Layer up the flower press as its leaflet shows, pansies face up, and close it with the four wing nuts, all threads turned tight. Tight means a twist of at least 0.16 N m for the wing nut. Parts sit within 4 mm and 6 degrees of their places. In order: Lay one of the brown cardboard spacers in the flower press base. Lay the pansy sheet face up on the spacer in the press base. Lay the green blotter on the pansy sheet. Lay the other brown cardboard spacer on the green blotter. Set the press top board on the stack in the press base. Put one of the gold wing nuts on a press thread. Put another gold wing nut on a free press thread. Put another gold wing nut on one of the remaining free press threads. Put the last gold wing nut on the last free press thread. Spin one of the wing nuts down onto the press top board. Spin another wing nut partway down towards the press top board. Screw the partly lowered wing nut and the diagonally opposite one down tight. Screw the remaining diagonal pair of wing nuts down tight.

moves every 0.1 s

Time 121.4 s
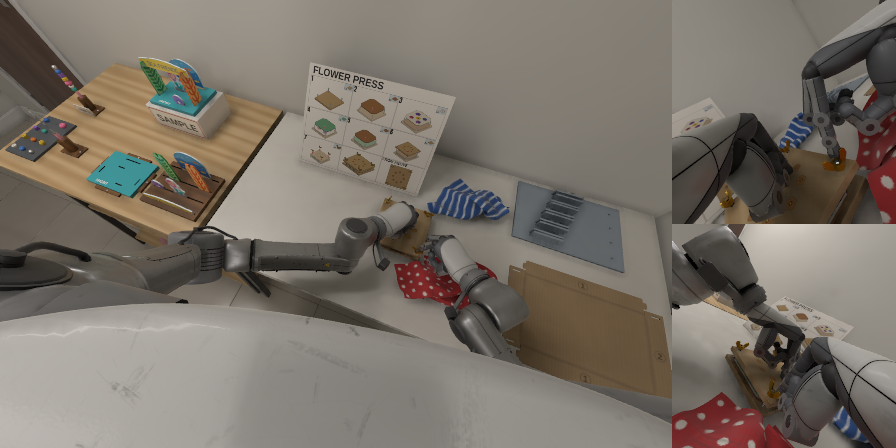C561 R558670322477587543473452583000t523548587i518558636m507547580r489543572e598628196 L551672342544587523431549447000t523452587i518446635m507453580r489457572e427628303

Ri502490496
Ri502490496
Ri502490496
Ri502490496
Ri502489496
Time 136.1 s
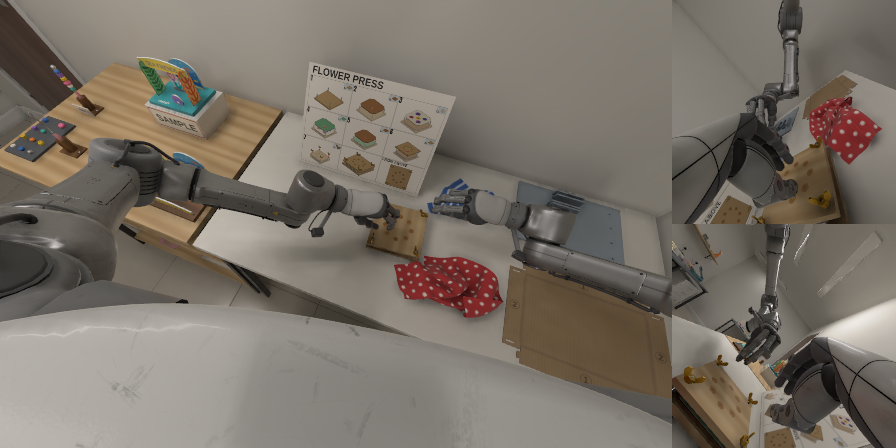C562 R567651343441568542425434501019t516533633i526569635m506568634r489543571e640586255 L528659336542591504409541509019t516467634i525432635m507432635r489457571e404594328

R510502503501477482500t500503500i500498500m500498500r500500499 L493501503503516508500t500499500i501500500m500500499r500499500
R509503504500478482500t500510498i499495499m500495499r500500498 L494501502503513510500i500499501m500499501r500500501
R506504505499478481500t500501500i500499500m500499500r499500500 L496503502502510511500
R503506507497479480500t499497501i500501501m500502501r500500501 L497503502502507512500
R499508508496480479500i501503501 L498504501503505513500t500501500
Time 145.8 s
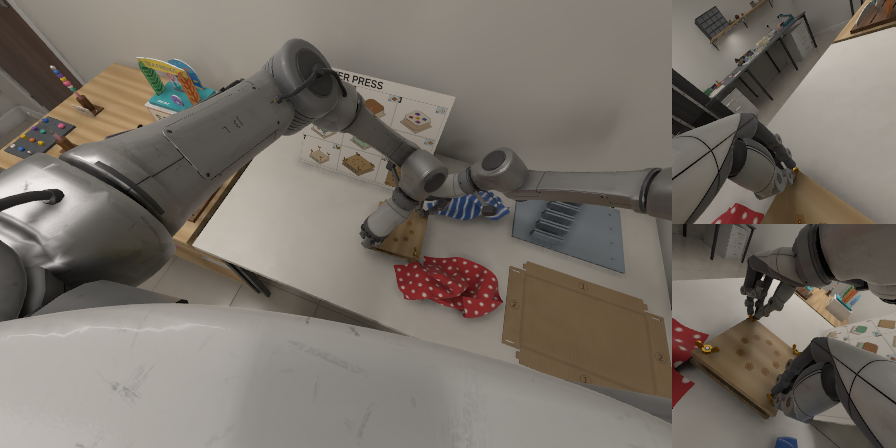C562 R562668351500600500403500526000t518544633i525554634m510559636r489546561e627567291 L523667331499600501575500566000t518454633i525441635m506441634r489455561e481563340

R498488499500480500500t500499500i500501500 L500489499500480500500t500501500i500499500m500499500
R498492499500466500500t499496500i501504500m500504499r500499502 L499492499500466500500t499505500i500496500m500496500r500501502
R498496500500453500500t499492501i501509501m499507500r500499505 L499496500500453499500t498510501i500493500m500492501r500501506
R498498500500444500500t498489501i500512501m499509500r500498507 L498499500500444499500t498511502i500492501m500492501r500502507
R497498500500440499500t499492501m498506500r500499506 L498500501500440499500r500501506
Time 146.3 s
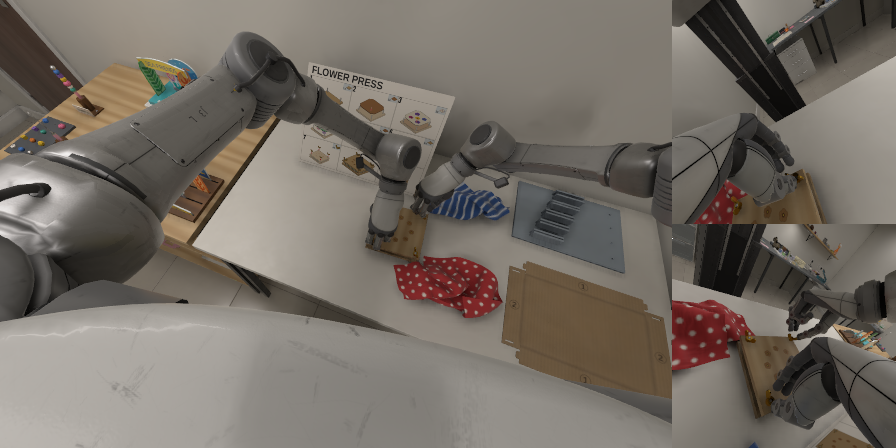C562 R562665351499600501412500452015t516535634i526565635m509567636r489544567e617569301 L523665331499600501509499600015t516465634i525434635m506433635r489457567e465564346

R497498499500438499500m498503499r500499505 L498499500500439498500m501498500r500500504e441503510
R498498498499438499500i500502500m498501500 L498499499500438498500i500499500m501499500r500500503
R499498498499439498500 L499499498500438498500t500501500
R499498498500439498500 L499499498500439499500
R499498499500438498500 L499499499500439499500
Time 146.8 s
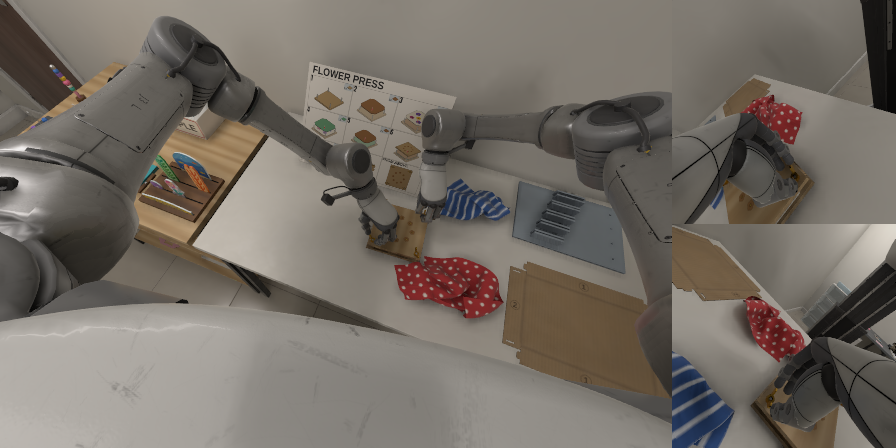C562 R562665351499600501505501400020t516533634i526568635m507569636r489543571e595567316 L523665332498600500415498552019t516467635i525432636m507432635r489457571e440561349

R500498498500438498500e465480518 L501498498500439498500
R501498499500439499500 L501498497501439498500e528467504
R501498499500439499500 L501498498501439498500e530484501
R501499498500440499500 L499500500502440500500e506519498
R500501498500447499500 L496502500502447501500e485545495
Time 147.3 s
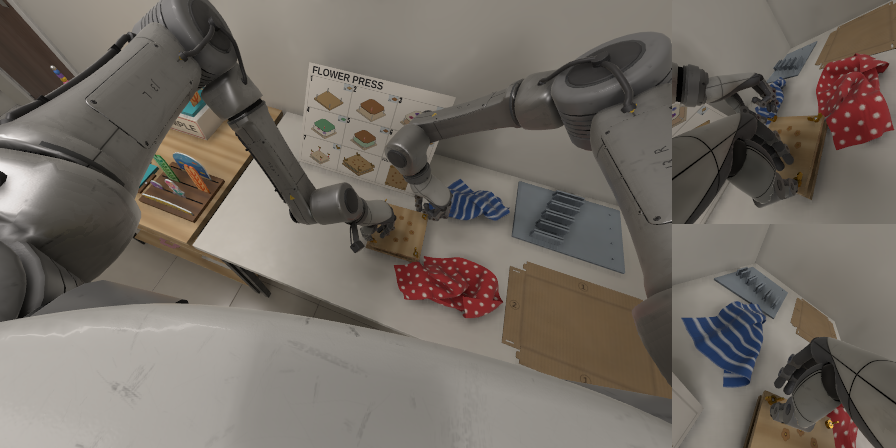C562 R562665351499600500591501458020t516533634i526568635m507569636r489543571e582554324 L524664332500600499415500448020t516467635i525432636m507431635r489457571e445553351

R498501500500458499500 L493504499501458501500e489545493
R498500500500475499500 L496503498501475501500e497527495
hold
hold
L501499499
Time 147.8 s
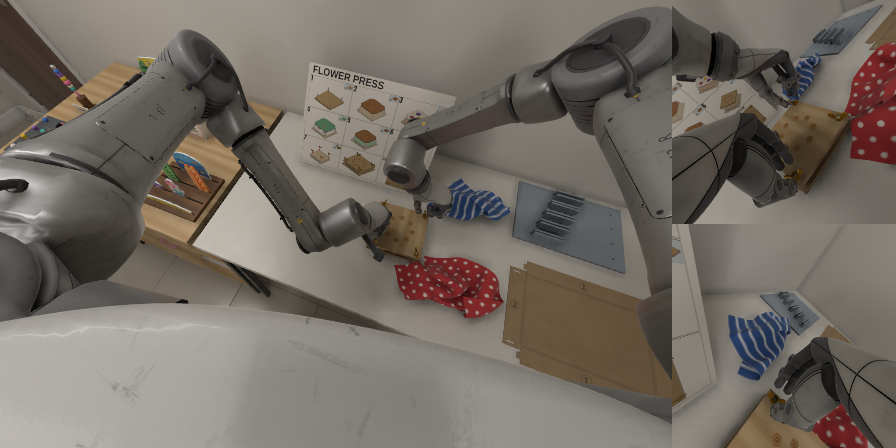C562 R562665351500600500599500488020t516532634i526568635m507569636r489543571e580549325 L523665332500600499434499425020t516467635i525432636m507431635r489457571e443565349

L500499499501500500500
hold
R500503498501498500500 L500503499501504500500
R501510497501495500500 L500510499500512500500
R502511497500495500500t501504500i500497500m500496500 L500512499500514500500t501496500i500504500m500503500
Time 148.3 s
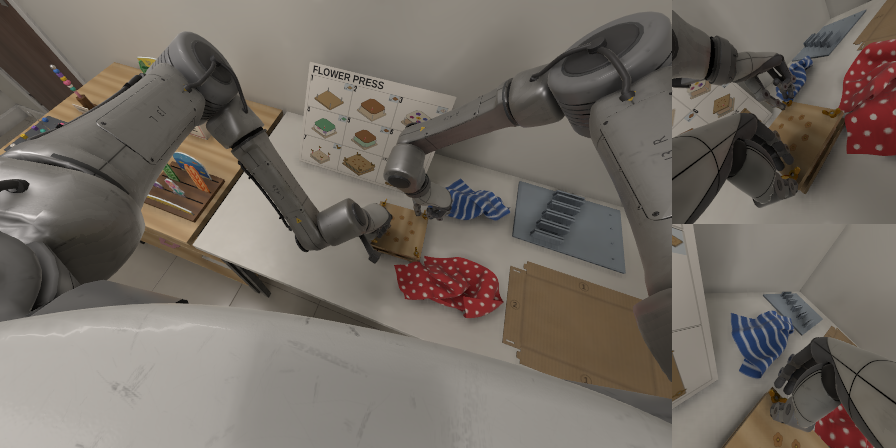C562 R562668350500600500600500492020t516533634i526568635m507569636r489543571e580550325 L523668332499600500427500432019t516467635i525432636m507432635r489457571e442566349

R501506498t501506500i500496500m500494500 L499507499500509500500t501494500i500506500m500505500
R500502499500500500500i500496500 Li500506500m500505500
R500500499500501500500t501505500i500496500m500494500 L500499499500501500500t501495500i500506500m500505500
R500499499500502500500t501505500i500496500m500494500 L500499499500502500500t501495500i500506500m500505500e502496501
R500499499500504500500i500496500m500494500 L500499499500503500500t501495500i500501499m500505500
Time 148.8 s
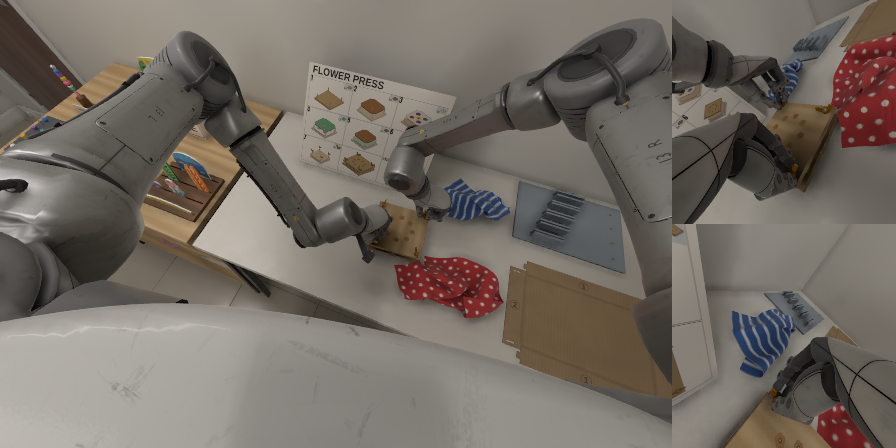C562 R563669350500600500600500491005t517540635i526562635m507561636r489543571e580551325 L523669332499600501422500437005t517460635i526439637m507439635r489457571e442565349

R500499499500513500500t500500499i500495500m500499499 L500500499500511500500t500500499m500505500
R499499499500529500500i500495500 L500500499500523500500t500497499i499504499m500501500
R499500499500544500500 L500500500500537500500t501486495i498510498m499505497r500500499e492484503
R499500499500554500500t501512497i498496498m499490497r500500499 L501499499499550500500t503474490i497515495m499509494r500500497
R499500499501559500500t502523492i497491496m498485494r500500497 L500499499499557500500t504467485i496518492m499513492
